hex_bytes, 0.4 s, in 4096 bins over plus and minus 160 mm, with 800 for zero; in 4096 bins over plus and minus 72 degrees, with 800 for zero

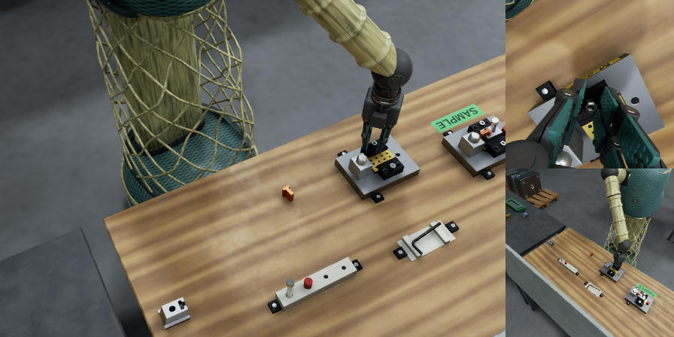R 294 1056 901, 1 100 0, 94 -1 -33, 22. Base. Camera 1123, 0 79 61, 100 0 0

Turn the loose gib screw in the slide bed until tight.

8068037FB8027F72E3CEB800800800
